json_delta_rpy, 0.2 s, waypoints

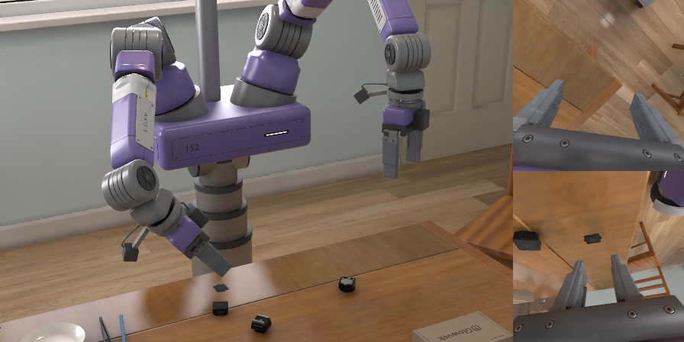R 567 -234 53, 0 64 -77, -100 0 0, 36. L 512 190 143, 0 0 -100, -50 87 0, 94. Camera 1715 -679 691, -85 39 -36, 42 91 -2

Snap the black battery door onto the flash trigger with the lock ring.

{"right": {"position": {"x": 0.4, "y": 1.0, "z": -4.0}}, "left": {"position": {"x": 0.0, "y": 0.0, "z": -0.1}}}
